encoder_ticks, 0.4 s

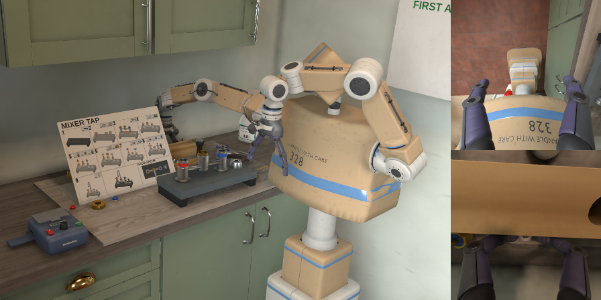R joints -33 104 -37 39 -35 57 71, 111 -809 14, -1 0 -100, 100 0 -1, 23, tips 0 -20 130, 0 20 130. L joints 155 -14 -112 83 -49 65 -69, 283 -31 274, 0 0 -100, 0 -100 0, 126, tips 0 75 146, 0 -74 147. Torso joints 518. Base. Camera 1365 959 864, -63 -69 -35, -75 66 6
1669,3228,1631,2497,1649,2698,2852,23,0,-20,130,0,20,130,3815,1884,772,2997,1485,2792,1258,126,0,75,146,0,-74,147,518,0,0,2048

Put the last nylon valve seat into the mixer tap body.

1669,3228,1631,2497,1649,2699,2852,16,0,-17,129,0,14,129,3815,1884,772,2997,1485,2792,1258,126,0,75,146,0,-74,147,518,0,0,2048
